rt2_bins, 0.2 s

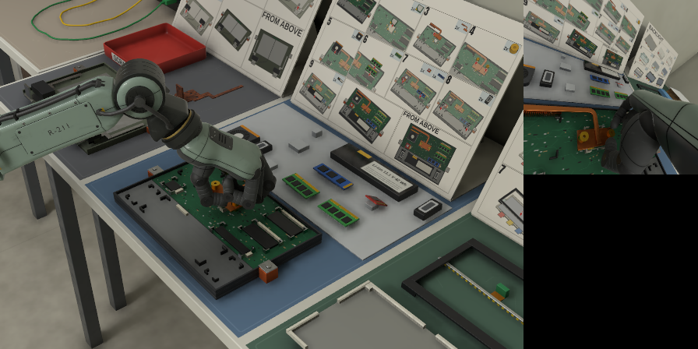R 560 -56 23, 1 0 -100, 96 -28 1, 9, tips 19 36 128, 24 76 130, 8 53 81, -13 50 72. Base. Camera 351 -1024 790, 21 79 -58, 96 -27 -3

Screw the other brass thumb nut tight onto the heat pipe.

0 129 128 128 128 128 140 239 129 129 128 128 127 128 128 128 133 128 128 131 128 128 128
